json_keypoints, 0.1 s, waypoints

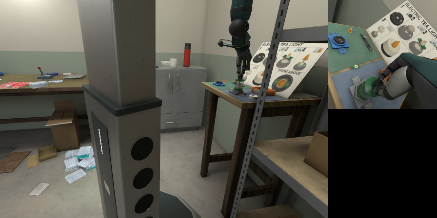R 566 3 903, 0 0 -100, 100 -2 0, 6, tips 13 31 125, 16 61 125, 7 44 77. Base. Camera -270 -431 1034, 58 73 -36, 79 -61 2
{"arm": {"points": [565.9, 2.8, 1023.1, 553.1, 3.0, 903.1, 579.1, 2.4, 903.1], "thumb": [13.3, 31.4, 124.5], "index": [16.3, 61.1, 125.2], "middle": [6.8, 43.9, 77.0]}, "base": [0.0, 0.0, 0.000]}

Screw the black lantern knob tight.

{"arm": {"points": [566.1, 2.9, 1023.5, 556.0, 2.6, 903.5, 576.0, 2.3, 903.5], "thumb": [17.5, 36.4, 123.1], "index": [15.9, 57.1, 124.3], "middle": [6.8, 43.9, 76.7]}}
